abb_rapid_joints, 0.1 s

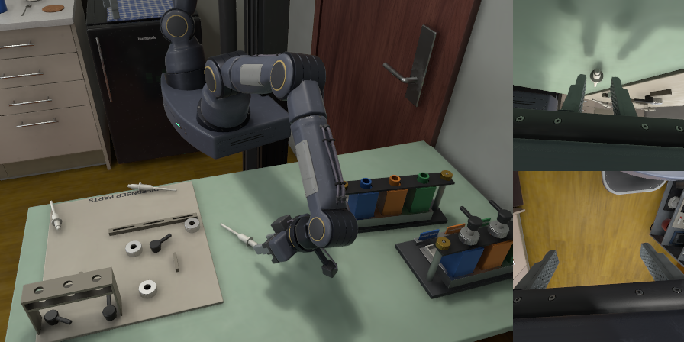R joints 20 -22 18 115 -13 85 -2, 251 -279 305, 0 0 -100, 0 100 0, 110. L joints 92 48 18 57 5 96 -151, 176 621 44, 24 -66 -71, 94 34 0, 32. Torso joints 534. Base. Camera 510 1196 775, -37 -69 -62, -88 47 1
T_ROB_R: MoveAbsJ [20.3,-22.3,18.0,114.9,-13.3,85.2,-2.5], vmax, fine, tool0;
T_ROB_R: g_MoveTo 110.0;
T_ROB_L: MoveAbsJ [91.8,47.8,17.7,57.2,5.2,95.6,-150.6], vmax, fine, tool0;
T_ROB_L: g_MoveTo 32.0;
Set_torso [534.0];
Set_base [0.0,0.0,0.0];

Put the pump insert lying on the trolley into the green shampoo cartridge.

T_ROB_R: MoveAbsJ [20.3,-22.3,18.1,114.9,-13.3,85.3,-2.4], vmax, fine, tool0;
T_ROB_L: MoveAbsJ [91.8,47.6,17.7,58.2,5.3,94.8,-150.6], vmax, fine, tool0;
